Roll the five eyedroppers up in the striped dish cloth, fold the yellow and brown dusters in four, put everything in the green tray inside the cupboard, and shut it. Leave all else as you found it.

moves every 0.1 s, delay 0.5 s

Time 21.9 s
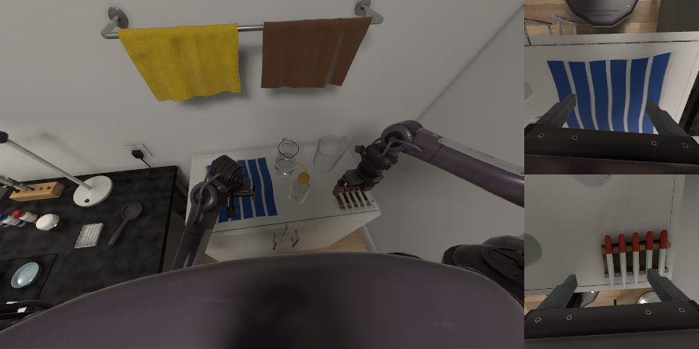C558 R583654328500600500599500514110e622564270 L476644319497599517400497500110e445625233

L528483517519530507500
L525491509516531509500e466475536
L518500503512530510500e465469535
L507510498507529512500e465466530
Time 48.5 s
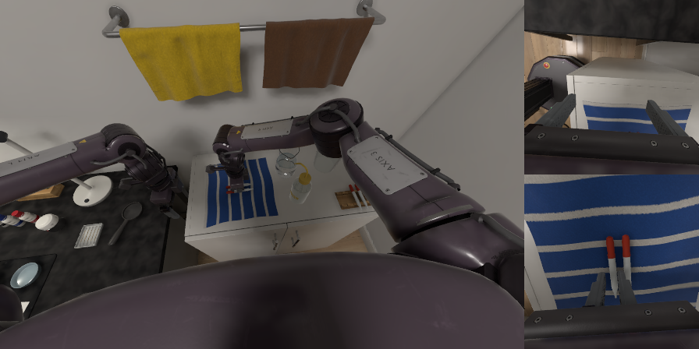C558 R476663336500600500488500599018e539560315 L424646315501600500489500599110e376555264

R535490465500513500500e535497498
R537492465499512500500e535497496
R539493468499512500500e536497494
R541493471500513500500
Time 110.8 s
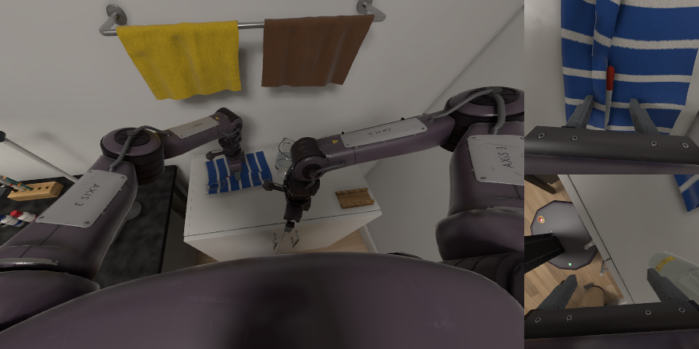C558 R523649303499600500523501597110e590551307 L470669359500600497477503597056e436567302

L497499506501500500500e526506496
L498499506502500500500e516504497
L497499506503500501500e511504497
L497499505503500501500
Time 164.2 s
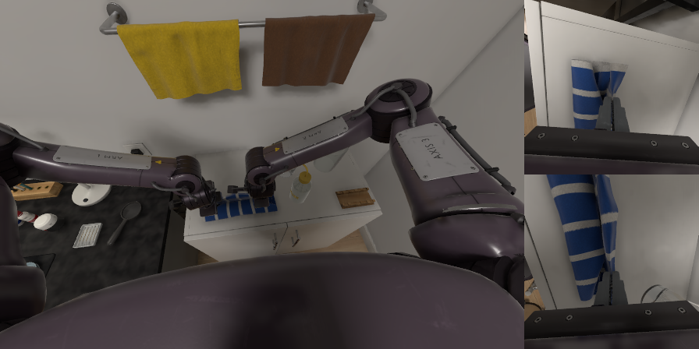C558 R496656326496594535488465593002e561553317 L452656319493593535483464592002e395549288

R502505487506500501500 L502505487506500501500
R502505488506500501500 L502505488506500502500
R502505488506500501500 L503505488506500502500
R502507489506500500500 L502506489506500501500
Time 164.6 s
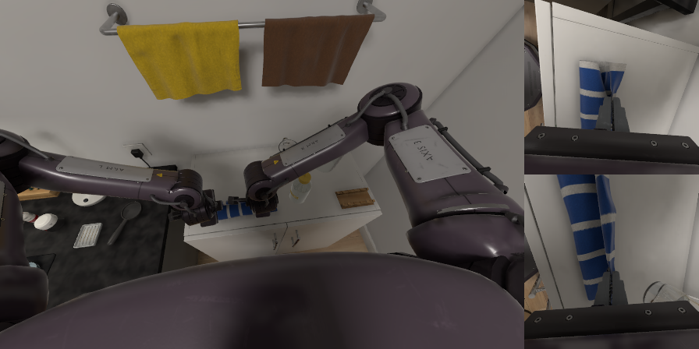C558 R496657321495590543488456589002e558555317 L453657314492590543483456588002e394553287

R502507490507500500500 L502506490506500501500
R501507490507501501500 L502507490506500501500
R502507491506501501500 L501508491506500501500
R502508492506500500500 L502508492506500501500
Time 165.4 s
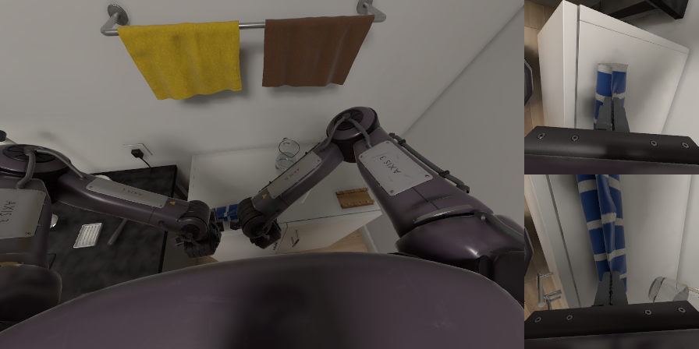C558 R497663312493580559490440580002e547566315 L454663304489580559485440579002e398564289

Re495498500
hold
hold
hold
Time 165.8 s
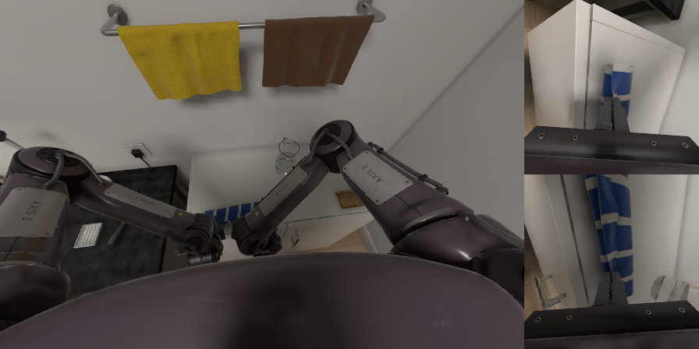C558 R497667309492575565490434575002e539572313 L454667302488575565486434574002e402568291

hold
L502499499
hold
hold
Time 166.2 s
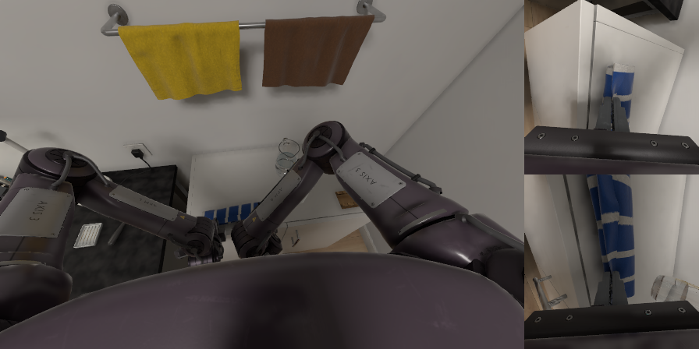C558 R497667309493574566490433574002e535572312 L454667301488574566486433573002e404569291

hold
hold
R501500497500500500510e497497500 L502500498500500500510
R501501496500500500511e493495500 L502501496500500500511
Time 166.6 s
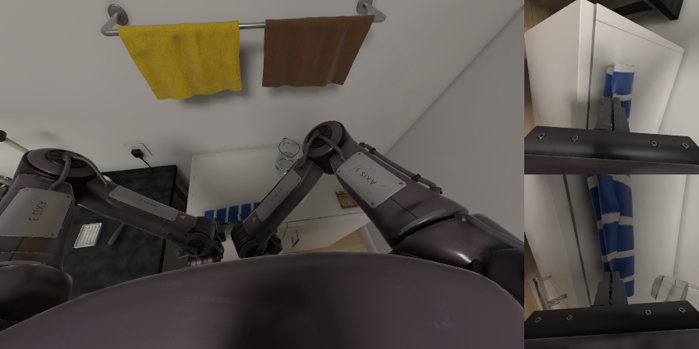C558 R497667309493574566490433574002e535572312 L454667301488574566486433573002e404570291

R501501495e490494500 L501501495
R502500495500500500518e491495498 L501500495500500501518
R501500494e490495498 L501500496
R501500494500500500505e489494498 L501500495
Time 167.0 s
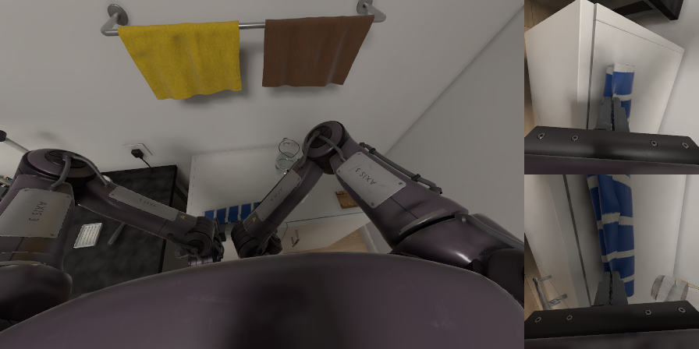C558 R497667309493574566490433574002e535572312 L454667301488574566486433573002e404570291

R502500493e489495498 L502499493
R502499491498500500500e492493499 L503499491499500499500
R502498489e492494499 L502498490498500499500
R502497489497500500503e495493499 L502496491497500500511
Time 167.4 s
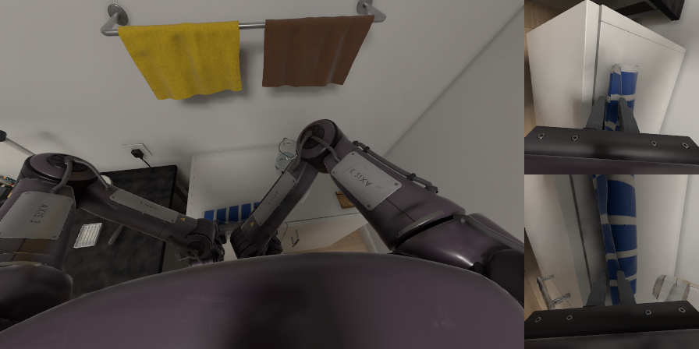C558 R498668307493575566490433574020e531571311 L455668300487575565486433573020e403572290

R504492491495501500500e504487504 L504490494495500499500
R506486493494502501504 L505484499493500498525
R508485495494502501500 L507484502492500498500e475517468
R508487495494501500500 L507486503492501499500e483527465
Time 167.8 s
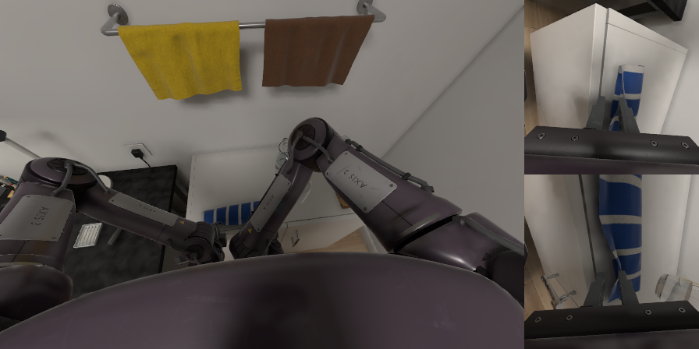C558 R498668304492576565490435575021e526568310 L455668297488575565486434574020e402573289

R508488496494501500500e516479508 L507486503493501499500e492533466
R508488496494502500504e514477507 L505488504494500498510e501525477
R509488497494502500500e518480507 L505492505493499499500e510498516
R510488498494502501500e523482507 L505495507492499499500e513476535
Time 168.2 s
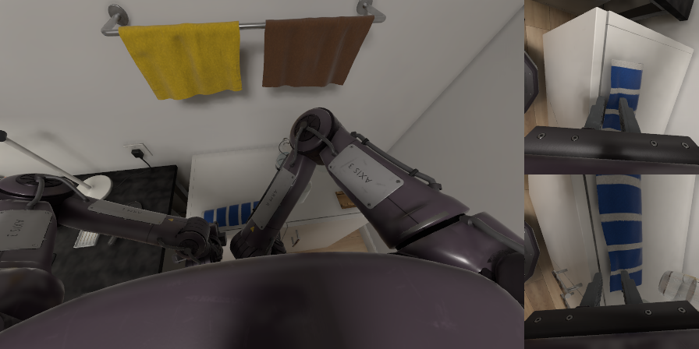C558 R500664301493580559492440580028e527564311 L457663295490581558484441580029e394575282

R513487499494502501505 L506496509491500500507e508476527
R515485497493503501500 L510498509489500499500e507482519
R517483496493504501504 L512498510488500498508e508481518
R520484497493503500500 L515498513487500497500e510480519
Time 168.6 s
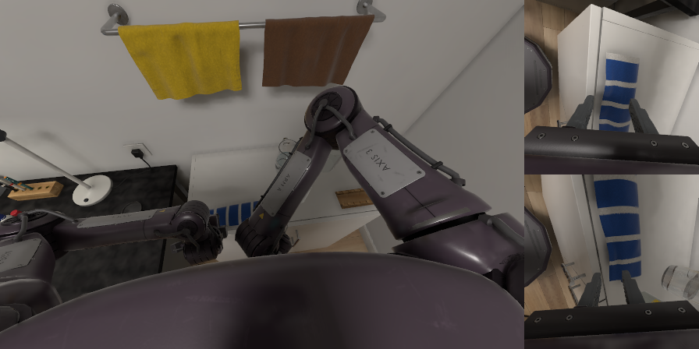C558 R503658299494585552494448585032e533555315 L459659297492588548484452586055e390588268

R522484499493503500504 L516498515487500497507e514481519
R523485499493504501500 L518499516487500498500e516485519
R523487499493504501503 L518499517487500498506e519487518
R522489499493503500500e554496488 L518498516489500497500e519485517
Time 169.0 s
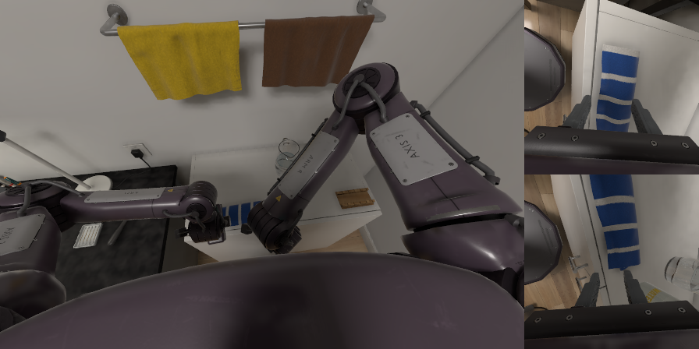C558 R508653298495590543498457590041e544547317 L461658301493594534483466592068e394579280

R519491499495502500500e552506486 L515499514491500498500e518486515
R515494499496502500500e539507487 L511499511493500499500e515490511
R510496499e526504490 L507499507495500499500e510493507
R504498499499501500500 L503499502
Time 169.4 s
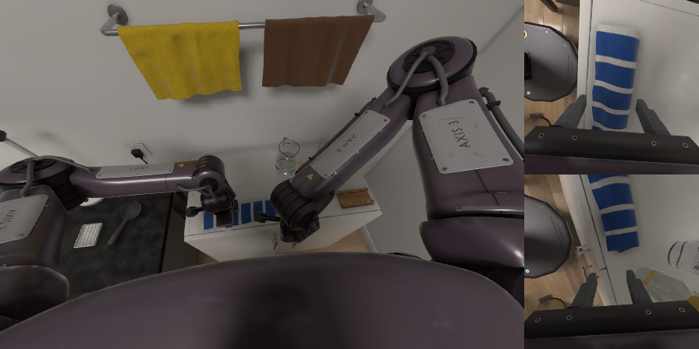C558 R518646298496594533503467594048e563538316 L468657308497599514482485597082e400571288

L500500500500500499503
hold
R499500499
hold
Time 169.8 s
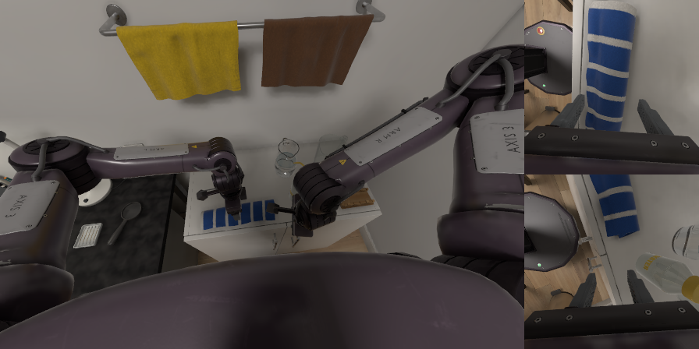C558 R525642298497597526506474596048e582538310 L474657314499600501482499598083e407565294

hold
hold
hold
hold
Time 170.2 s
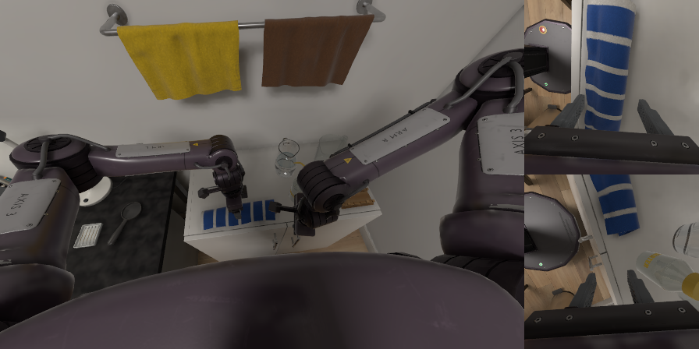C558 R526642298497597526507475596048e586539309 L475657314500600500482500598086e408565295

hold
L499499498
R499499499
L499499499
R499500499
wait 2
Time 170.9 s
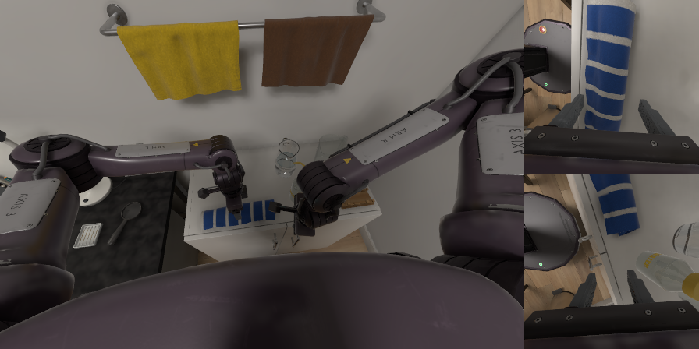C558 R526642298497597526507475596048e585539309 L475657314500600500482500598086e408565295

L500505499e504499502
L500512498500500500497e506495504
L500516498e506499503
L500517498500499500500
L499518497
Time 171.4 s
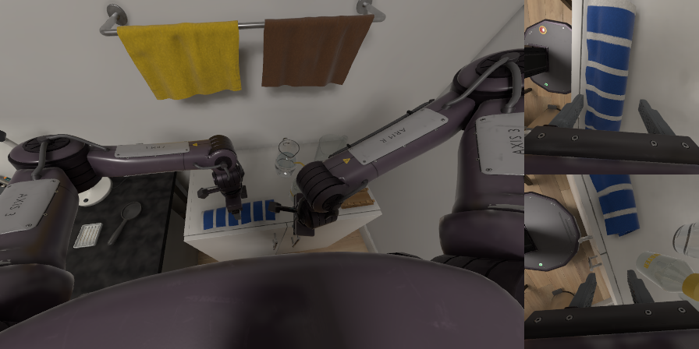C558 R526642298497597526507475596048e585539310 L474657314500600500482500598086e408565295

L499518497
L500515498
L500511499
L500506498
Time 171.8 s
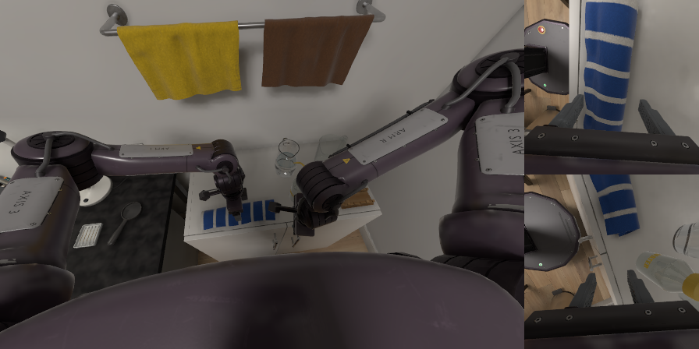C558 R526643298497597526507475596048e585539310 L474662314500600500482500598086e409564296

L500502498
hold
L500499499500500500497
hold
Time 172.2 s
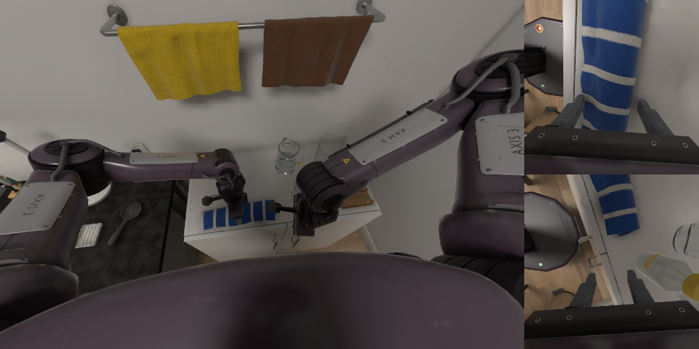C558 R526643298497597526507475596048e585539310 L474670313500600500481500598083e411568296

hold
L500500499500500500497
hold
L499499499500500500497
hold
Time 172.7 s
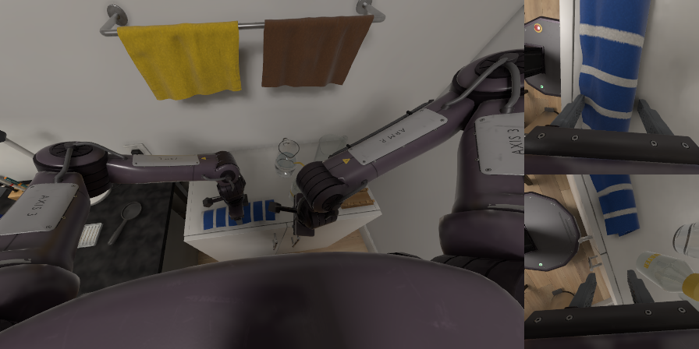C558 R526643298497597526507475596048e585539310 L474671313500600500481500598082e411569295

hold
L500500499501500500497
hold
L500500499500500500497
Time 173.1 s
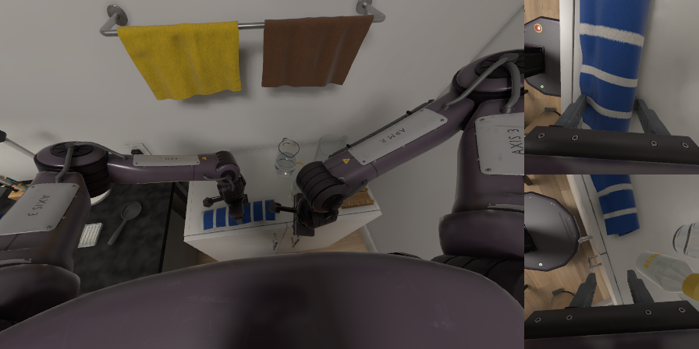C558 R526643298497597526507475596048e585539310 L475672313500600500481500598077e411569295

L500499499
L500499499500500500497
hold
L500499499500500500497
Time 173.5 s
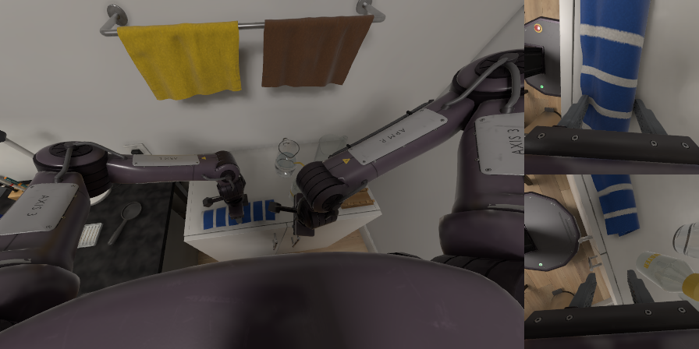C558 R526643298497597526507475596048e585539310 L474671313500600500481500598071e411569295

hold
hold
L499500499500500500497
hold
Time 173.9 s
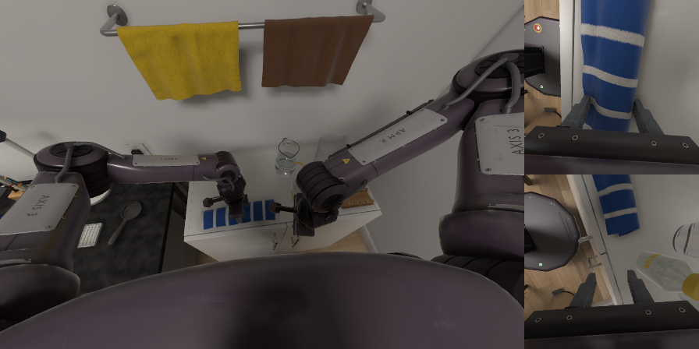C558 R526643298497597526507475596048e585539310 L474671313500600500481500598065e411569295

L500500499500500500497
L500499499
L500499499500500500497
hold
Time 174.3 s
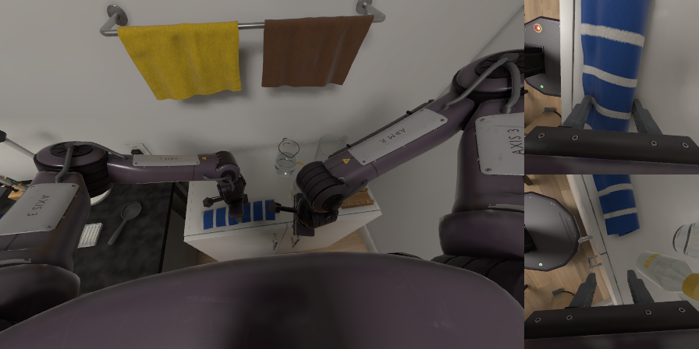C558 R526643298497597526507475596048e585539310 L475671313500600500481500598062e411569295

hold
hold
L500499499500500500497
L500499499500500500508
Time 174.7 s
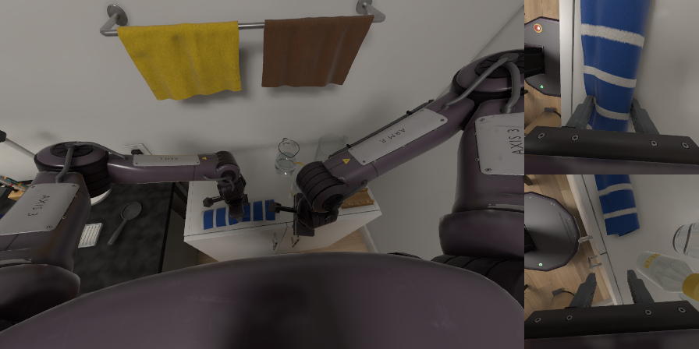C558 R526643298497597526507475596048e585539310 L474672313500600500481500598056e411569295

L499500499500500500497
L499500499
hold
L500499499501500500508
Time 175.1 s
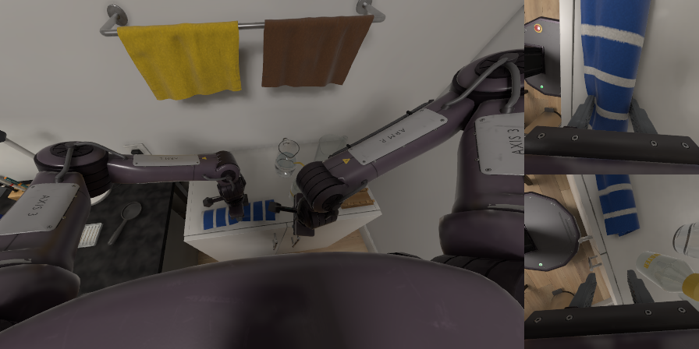C558 R526643298497597526507475596048e585539310 L474671313500600500481500598050e411569295

L500499499501500500497
hold
hold
L500500499500500500496
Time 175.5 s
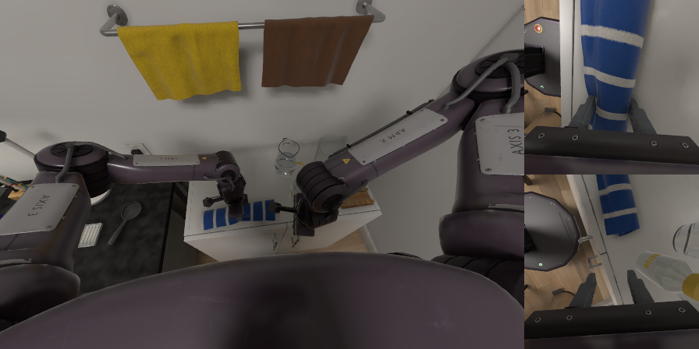C558 R526643298497597526507475596048e585539310 L474672313500600499481500598048e411569295

hold
L500500499500500500503
L499499499500500500497
hold
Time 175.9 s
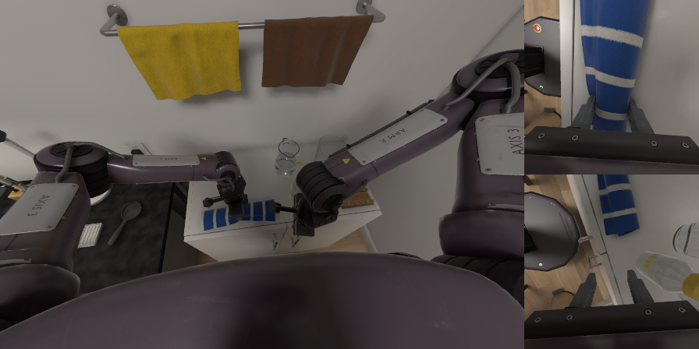C558 R526643298497597526507475596048e585539310 L474671313500600500481500598044e411569295

hold
L500500499500500500497
hold
hold
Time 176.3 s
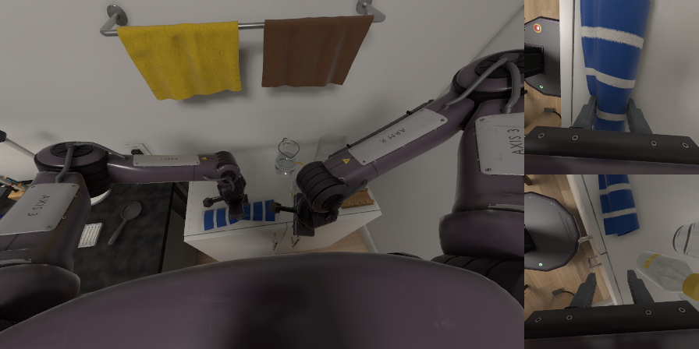C558 R526643298497597526507475596048e585539310 L474672313499600500481500598043e411569295

L500499499500500500508
hold
L500499499500500500497
hold
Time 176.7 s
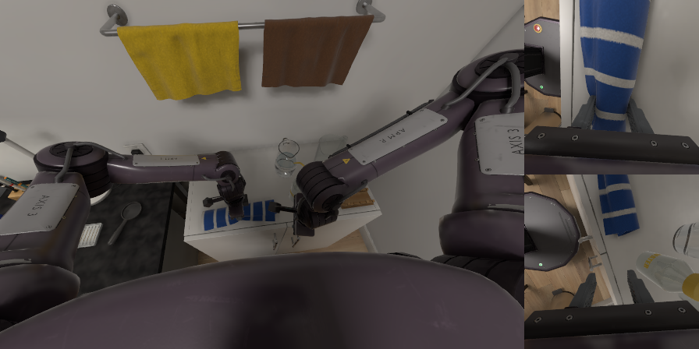C558 R526643298497597526507475596048e585539310 L474672313499600500481500598046e411569295

hold
L500500499500500500508
L500500499500500500497
hold
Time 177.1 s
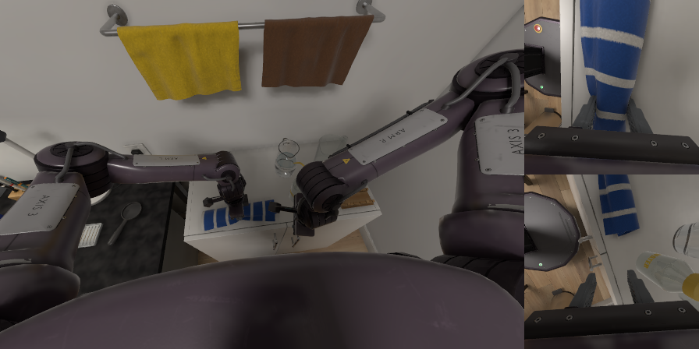C558 R526643298497597526507475596048e585539310 L474671313499600500481500598044e411569295

hold
L499499499501500500508
hold
hold
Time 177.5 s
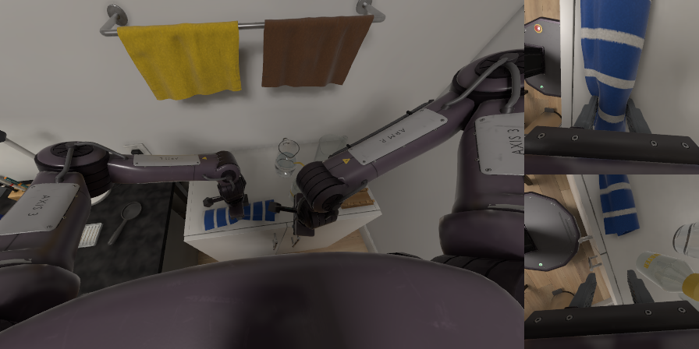C558 R526643298497597526507475596048e585539310 L475671313499600500481500598041e411569296

L500500500500500500497
hold
hold
hold
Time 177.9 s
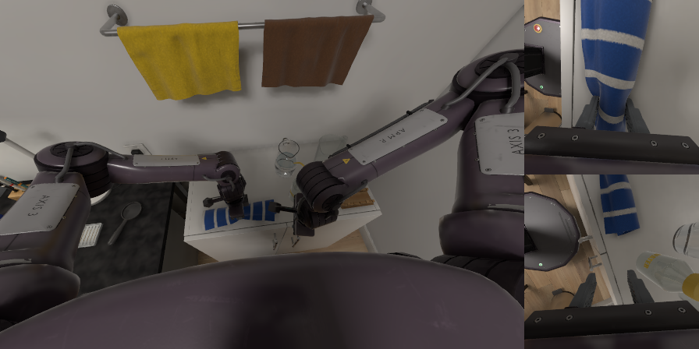C558 R526643298497597526507475596048e585539310 L474671313499600500481500598038e411569295

hold
L500499499500500500497
hold
L499500499
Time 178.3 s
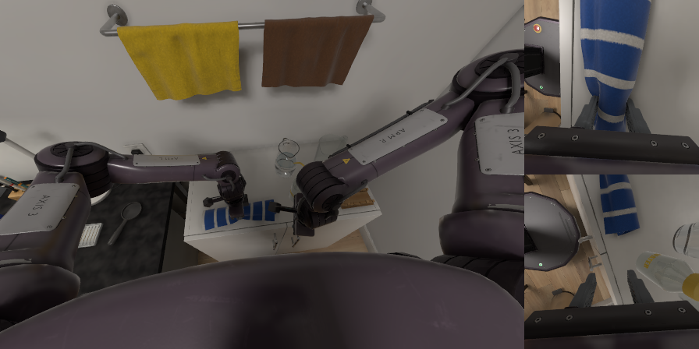C558 R526643298497597526507475596048e585539310 L474671313499600500481500598040e411569295

hold
hold
hold
hold
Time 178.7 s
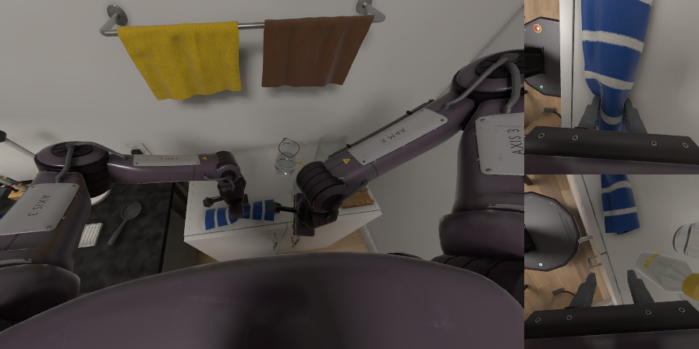C558 R526643298497597526507475596048e585539310 L475671313499600500481500598033e411569296

hold
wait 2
L500500499500500500497
L500500499500500500496
L500500499500500500508
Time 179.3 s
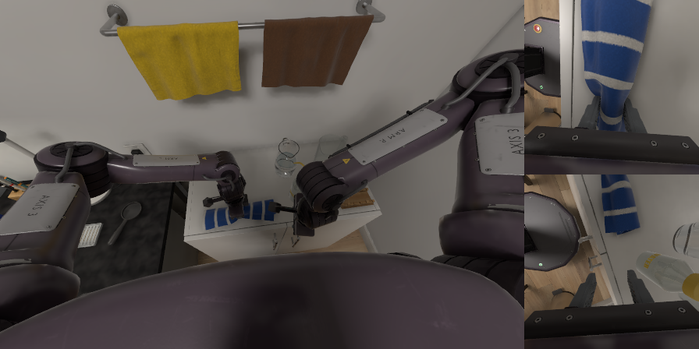C558 R526643298497597526507475596048e585539310 L474671313499600500481500598033e411569295

hold
hold
L499500499500500500497
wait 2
L500500499500500500508
L500500499500500500508
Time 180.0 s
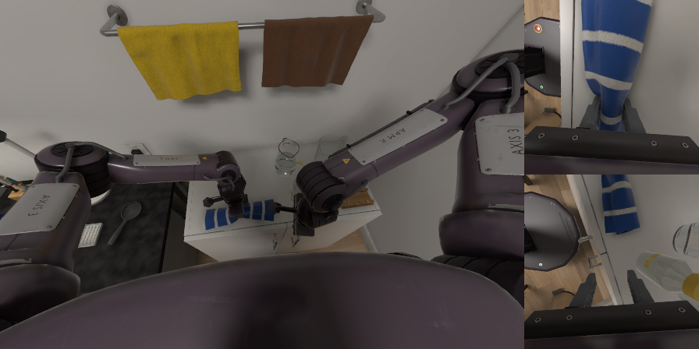C558 R526643298497597526507475596048e585539310 L474671313499600500481500598031e411569296

L499500505502499500500
hold
hold
hold
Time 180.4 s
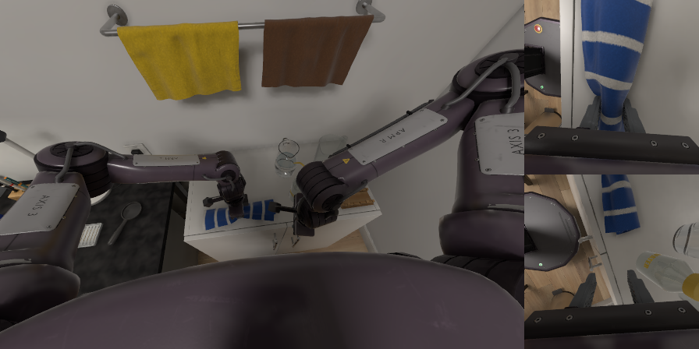C558 R526643298497597526507475596048e585539310 L474671312499600499481501598031e411569296

hold
hold
hold
hold
